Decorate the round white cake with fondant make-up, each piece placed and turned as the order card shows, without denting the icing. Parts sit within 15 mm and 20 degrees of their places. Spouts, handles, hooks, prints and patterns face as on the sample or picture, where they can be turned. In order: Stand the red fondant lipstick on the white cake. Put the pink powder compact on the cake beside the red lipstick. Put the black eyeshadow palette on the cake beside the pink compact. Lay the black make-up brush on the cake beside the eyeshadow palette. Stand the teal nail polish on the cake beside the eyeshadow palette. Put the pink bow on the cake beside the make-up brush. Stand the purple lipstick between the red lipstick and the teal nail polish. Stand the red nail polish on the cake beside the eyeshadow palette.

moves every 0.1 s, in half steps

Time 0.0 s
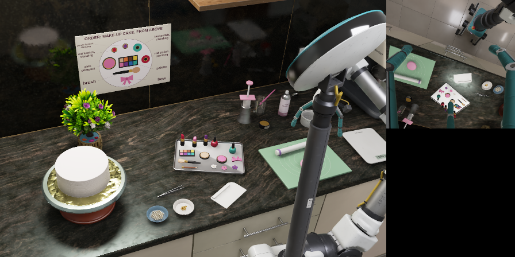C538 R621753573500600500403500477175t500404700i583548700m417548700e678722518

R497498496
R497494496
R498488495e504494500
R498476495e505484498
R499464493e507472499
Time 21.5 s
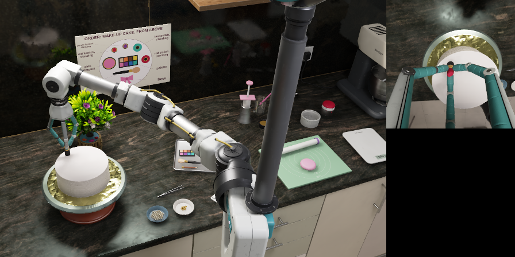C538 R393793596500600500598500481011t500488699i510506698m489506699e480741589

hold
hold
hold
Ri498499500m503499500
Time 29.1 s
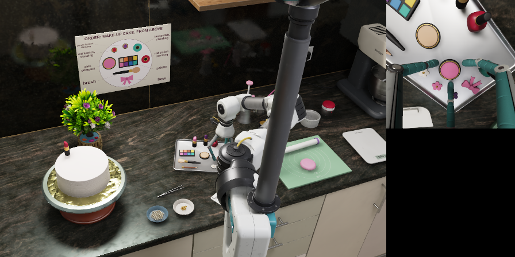C538 R552857658501600500597500524057t500465700i530518700m470517699e600740595

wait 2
Ri501500500
Rm499500500
hold
Rt500503500i498498500m502499500
Rt500508500i493496500m507496500
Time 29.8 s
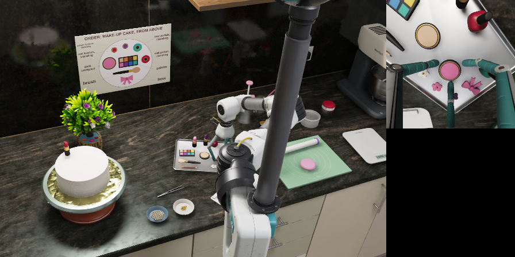C538 R552858658500600500597500524057t500465699i530518699m470518699e600741595

Rt500501500i499499500m501499500
Rt500504499i495497499m506496499
Rt500504499i496498499
R499496497i495497499m506497499
R497492496m505497499
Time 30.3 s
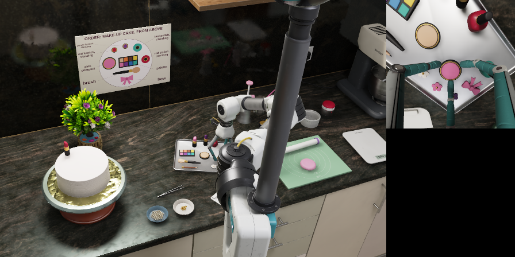C538 R552858658501600500597500524047t500470699i525515699m474515699e600741595

R497488496
R497482496
R499474497
R499468497
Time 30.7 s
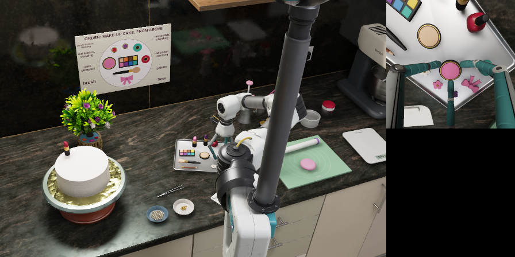C538 R552855658501600500597500524046t500470699i525515699m474515699e601739595

R499466497
R497466496
R497476496
R497486496
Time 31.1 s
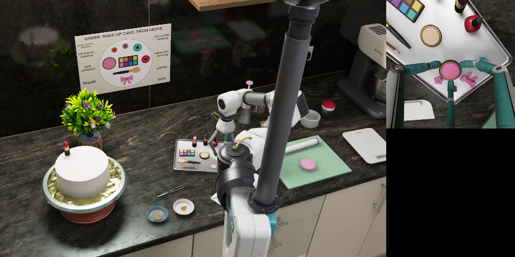C538 R552851658501600500597499523046t500470699i525515699m475515699e602736594

hold
hold
R489496492
R478494486500496500500e493510505
R463490480500494500500e489508508
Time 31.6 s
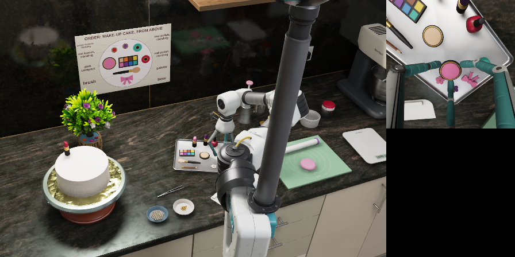C538 R551850657500600500597500524046t500470699i525514699m475515699e601736594

R450486475500492500500
R434478466500490500500
R420472459500486500500
R408464452500484500500e465490522
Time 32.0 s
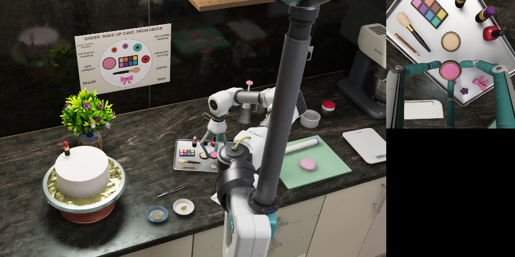C538 R540847652500600500595500530046t500470699i525514699m475515699e599734596

R396458448500482500500e459490525
R389450444500480500500e452494529
R386446442500480500500
R386442442499480502500
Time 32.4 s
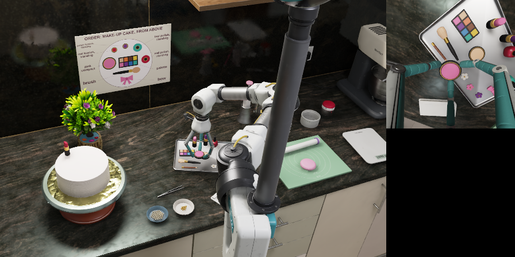C538 R522839643500600500591500541046t500471699i525514699m475515699e593731600

R387440443499480502500
R387438443499480502500e438502530
R387436443500480500500e433510532
R389436444500482500500
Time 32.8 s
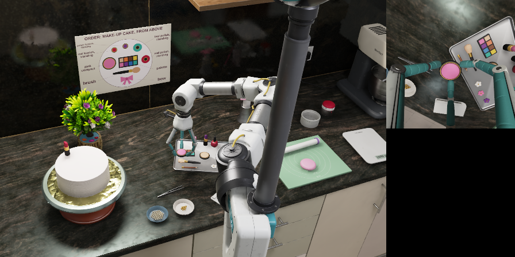C538 R502829634500600500586500552045t500471699i525514699m475515699e583730605

R391434445500482500500
R392434444500480500500
R392434444500480500500e411514527
R392432444500480500500e410520524
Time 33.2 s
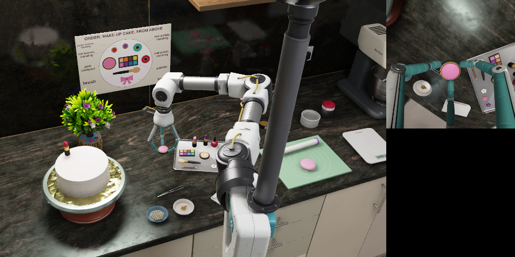C538 R482818625500600500579500562045t500471699i525514699m475515699e570731609

R391432445500480500500e404522521
R391432445500480500500e397518517
R392434444500480500500e395522513
R394434444500480500500
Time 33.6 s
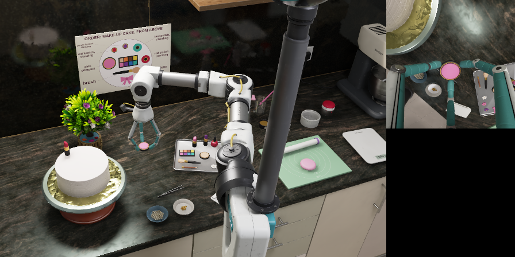C538 R463806615500600500571500571045t500471699i525514699m475515699e552734613

R394432444499482502500
R394434444500482500500
R392436444500480500500
R390438443502480501500
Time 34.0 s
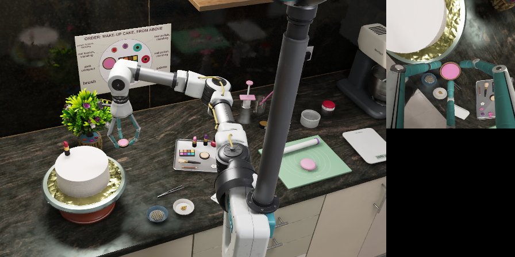C538 R446796607500600500563500577045t500471699i525514699m475515699e531738612

R390440443502480501500
R391442441502480501500
R391446441500480500500
R388452442499480502500
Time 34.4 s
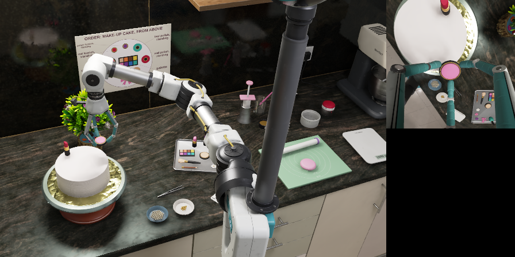C538 R423785597500600500552500586045t500471699i525514699m475515699e508738606

R387460441501482503500e385482440
R390474443501482503500e389478435
R398486445502484501500
R416504454502486501500
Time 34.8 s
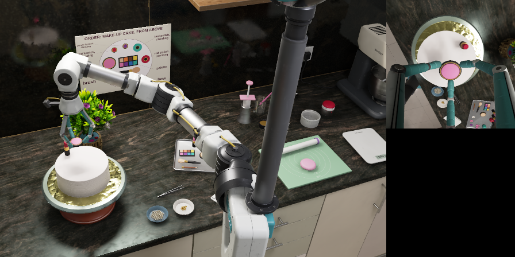C538 R403780587500600499542501591045t500471699i525514699m475515699e488735595

R435514465502490501500
R458520477501492503500
R475518484501494503500
R489512492
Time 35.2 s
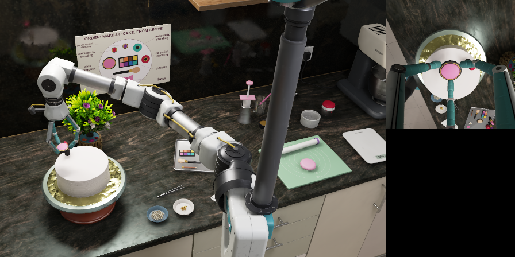C538 R393784582500600499536500593045t500471699i525514699m475515699e479735588

hold
hold
hold
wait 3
R508496498
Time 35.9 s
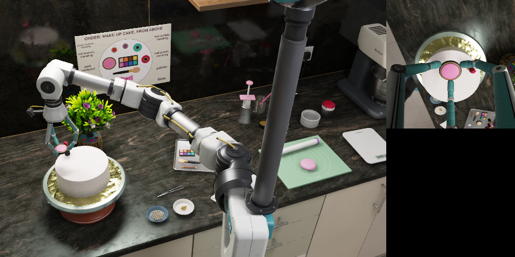C538 R392785582500600500536500593045t500471699i525514699m475515699e479735588

R511496497
hold
hold
hold
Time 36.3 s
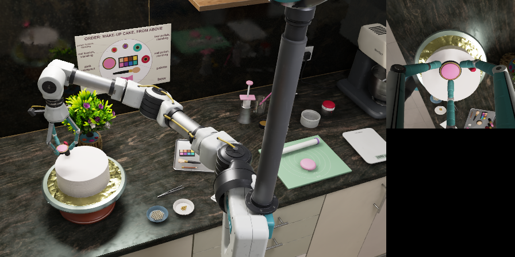C538 R393784582500600500536501593045t500471699i525514699m475515699e480735589

R502496496
hold
R502502496
R502516496
R500534496
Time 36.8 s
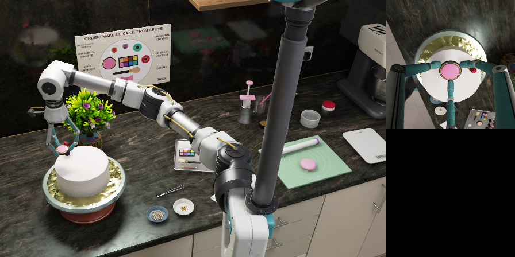C538 R393785582500600500536501593045t500471699i525514699m475515699e480736589

R499554497
R501562498
R501560498
R504548497
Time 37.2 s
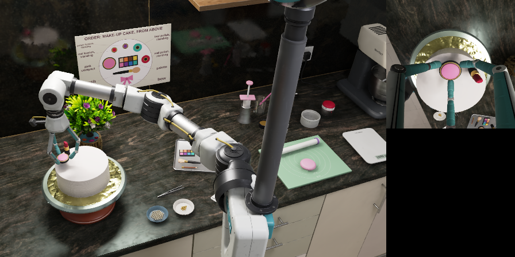C538 R392797582500600500536500593045t500471699i525514699m475515699e480740589

R504534497
R504522497
R502508496
hold
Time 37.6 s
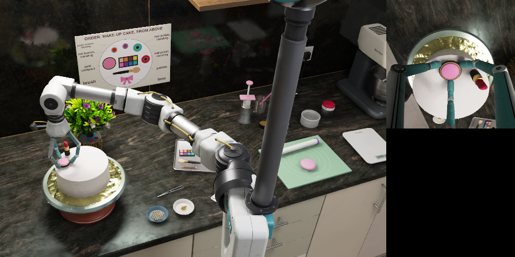C538 R392801582500600500536500593045t500471699i525514699m475515699e481742590

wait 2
Rt500502500i497499500m502498500
Rt500501500i499500500m501499500
Rt500499500i501500500m499500500
Rt500498500i502500500m499501500
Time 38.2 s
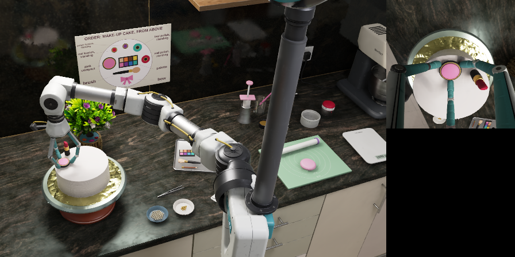C538 R392801582500600500536500593046t500470699i525515699m474515699e481742590

Rt500498500i502501500m498501500
Rt500498500
Ri502501500m498501500
Ri502501500
R504496497t500499500
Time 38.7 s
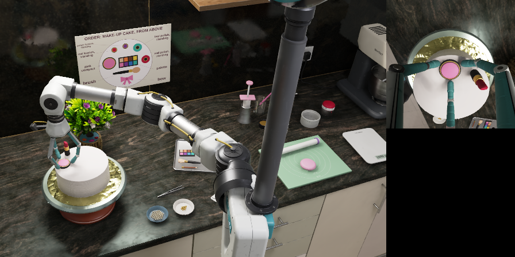C538 R392801582500600500536500593052t500467699i528516699m472516699e481742590

R504484497
R504470497
R504446497
R504424497503500499500
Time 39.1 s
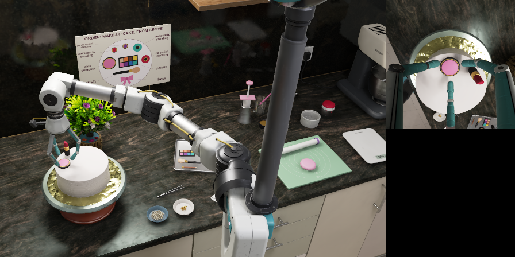C538 R392795582500600500536501593053t500467699i529516699m472516699e481741590

R504396497
R511384501
R540398522500500500500m499500500
R574428545
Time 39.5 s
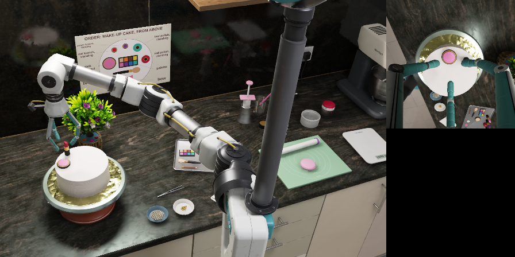C538 R395778584500600501536500593053t500467699i529516699m471516699e480733589

R601468566
R612500574
R613524577
R610536574501502498500
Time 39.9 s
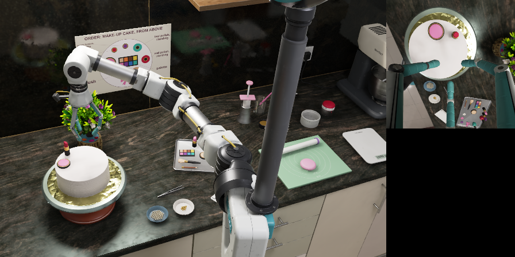C538 R414778597499600501536500593054t500467699i529516699m471516699e496735601

R609542571
R609546568500504500500
R607548567
R606550569498504499500
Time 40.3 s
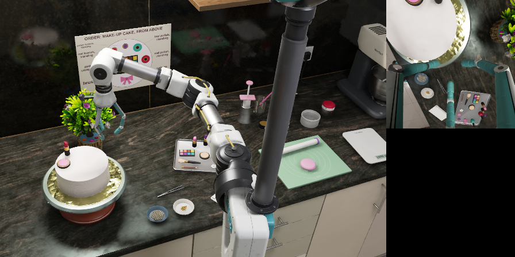C538 R433787610499600501538499593054t500467699i529516699m471516699e517738610

R604554568
R604556568
R604556568500504500500
R604556568
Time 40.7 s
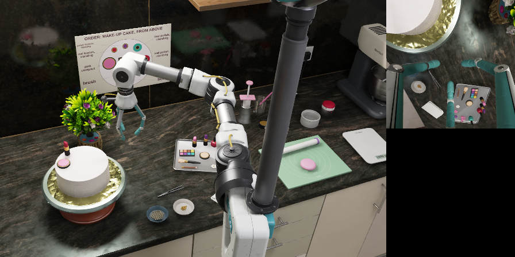C538 R451797623500600501539500592054t500467699i529516699m471516699e537737613

R604558568500504500500
R602560567
R602560567500502500500e578490495
R602560567500504500500e573494492
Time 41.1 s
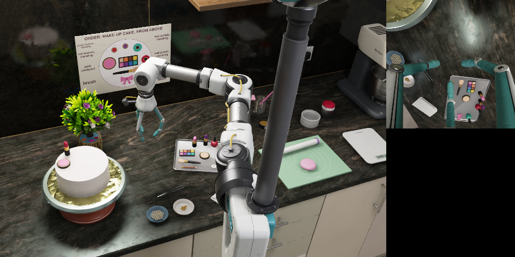C538 R469808635500600500541500591054t500467699i529516699m471516699e555734613

R602562567e569498490
R602564567
R601564566500502500500
R599564565500504500500
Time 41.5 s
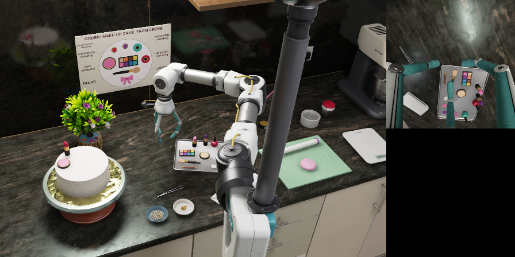C538 R487820647500600500543500590054t500467699i529516699m471516699e567733610

R598564567
R599564565e529512493
R594562562502502501500e523520495
R588558557
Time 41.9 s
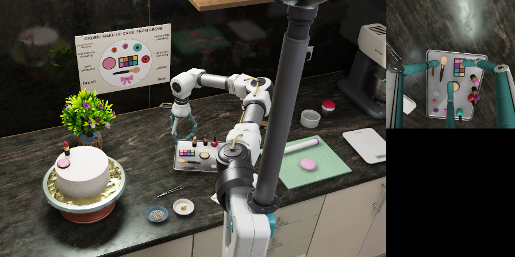C538 R504832659500600500544500590054t500467699i529516699m471516699e574733608

R573548546502502501500
R560540540501502498500
R542528527
R527518517
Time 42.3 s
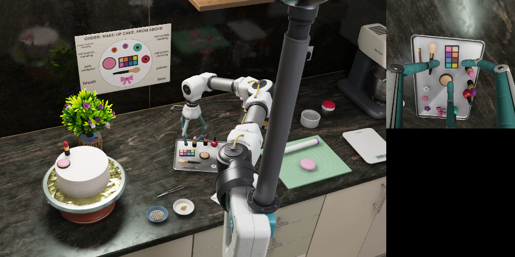C538 R514839666500600500545500589054t500467699i529516699m471516699e577735608

R515508506
hold
hold
hold
hold
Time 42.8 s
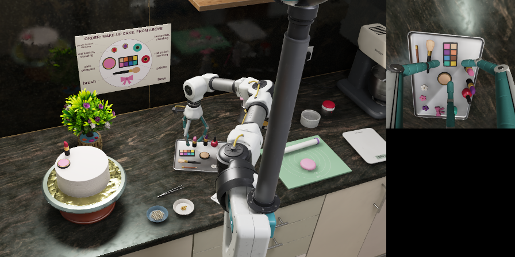C538 R516840667500600501545499589054t500467699i529516699m471516699e577735607

hold
R497498496
R496498495
R494498494
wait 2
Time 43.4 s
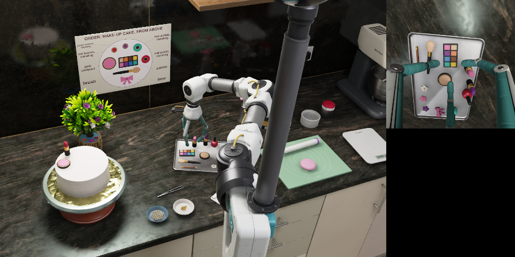C538 R515840667500600500545499589054t500467699i529516699m471516699e576735608

hold
R501510498500502500500
R501526498
R499548497
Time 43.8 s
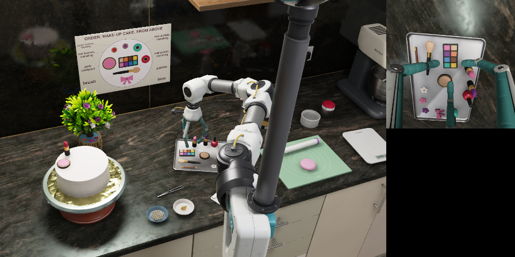C538 R515843667500600500546500589054t500467699i529516699m471516699e576736608

R499564497500502500500
R499566497
R499560497
R502544496
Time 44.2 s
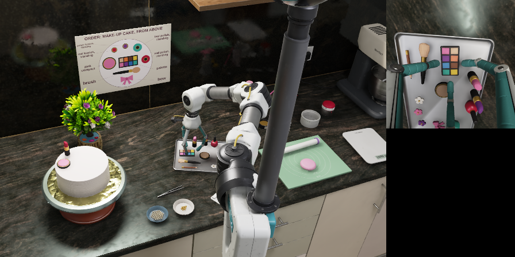C538 R515855667501600500546500589054t500467699i529516699m471516699e572739609

R500530496501500503500e485526503
Re492526502
R502504496
hold
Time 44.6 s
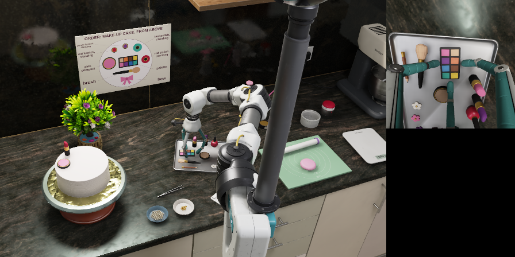C538 R515858667499600500546500589053t500467699i529516699m471516699e571742609

hold
R500498496m499501501
Rt500502501i498499501m502500501
Rt500508500i493496500m507497500
Rt500501500i499499500m502500500
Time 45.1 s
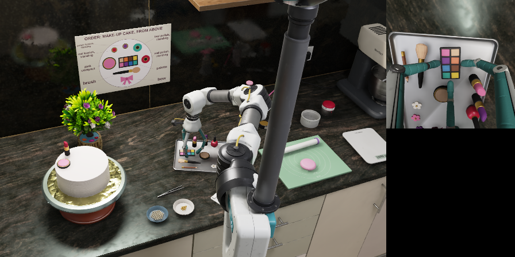C538 R515858667500600500546500589049t500469700i527516700m473515699e571742609

Rt500504499i495497499m505497499
Ri495496499m503498499
R500496496t500505499i494495499m504498500
hold
R500494496
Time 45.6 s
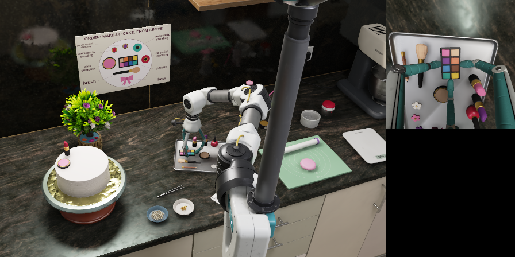C538 R515858667499600500546500589045t500470699i525515699m476514699e571742609

R500490496m503498499
R500482496
R500474496
R500462496
